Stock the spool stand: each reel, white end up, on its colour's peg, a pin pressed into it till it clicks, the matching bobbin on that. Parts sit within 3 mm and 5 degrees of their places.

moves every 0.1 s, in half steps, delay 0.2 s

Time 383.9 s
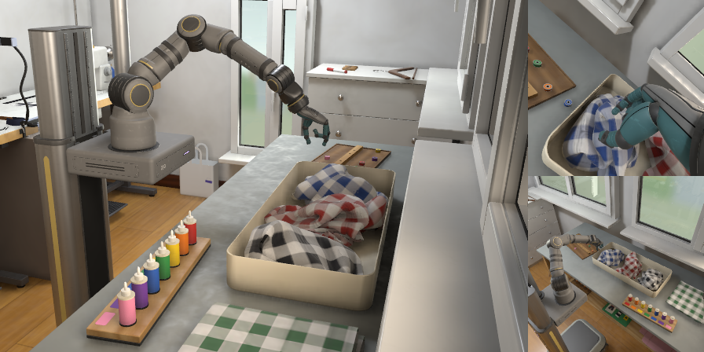C520 R544610639502600509597500475020t512517604i513562606m505537562e450542671

R571536586455478505500
R559562568456476503500i500499500
R536588538462478503500
R516604510468480502500
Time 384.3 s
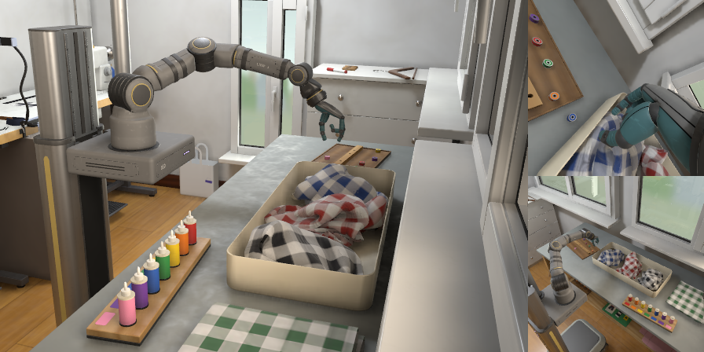C520 R557613654498599483599500487019t512517604i513562606m505537562e455559675

R502606490479488501500
R496602484490492500500e505556505
R495592486
R495578488
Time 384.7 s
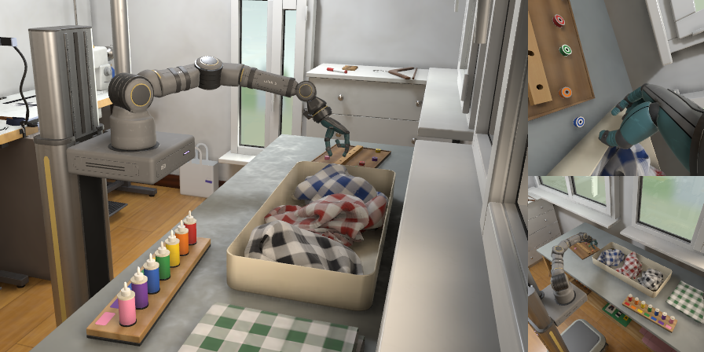C520 R560629656499594466600500497019t512517604i513561605m505537562e458570676

R498550491
hold
R499508498
hold
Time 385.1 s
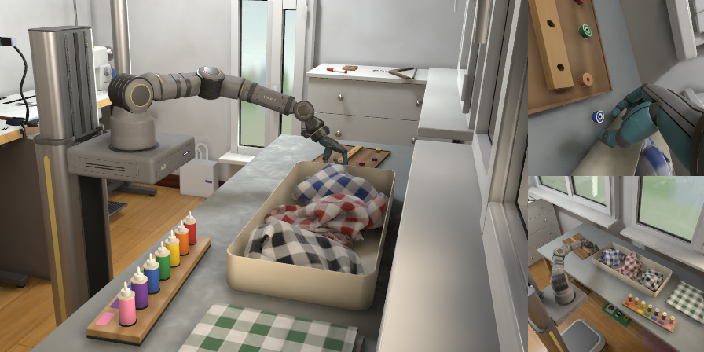C520 R559641654499594466600500498019t512517604i513561605m505537562e458576676

hold
hold
R511504497
R521512497
